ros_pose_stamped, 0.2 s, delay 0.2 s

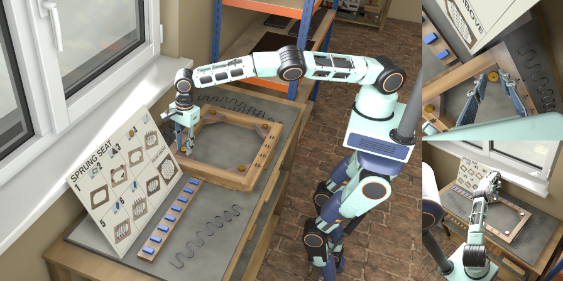R 645 323 84, 0 0 -100, 97 -25 0, 35. Base. Camera 126 1468 1070, 27 -75 -60, -93 -38 5
pose: {position: {x: 0.6448, y: 0.3234, z: 0.0836}, orientation: {x: 0.792, y: 0.611, z: -0.002, w: 0.001}}
gripper: {position: 0.0351}
base: {forward: 0.0000, left: 0.0000, turn_left: 0.000}

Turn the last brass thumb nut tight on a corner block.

pose: {position: {x: 0.6451, y: 0.3226, z: 0.0838}, orientation: {x: 0.450, y: 0.893, z: -0.002, w: 0.001}}
base: {forward: 0.0000, left: 0.0001, turn_left: 0.000}
